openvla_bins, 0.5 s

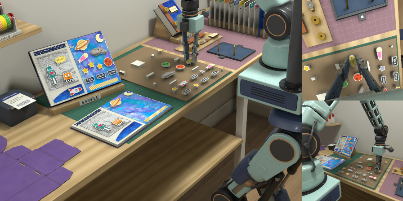R 165 -183 2104, 5 88 48, 78 27 -57, 26. Base. Camera 917, -4 -87 -49

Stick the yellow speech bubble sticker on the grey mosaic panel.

120 114 110 128 128 128 41 128 128 128
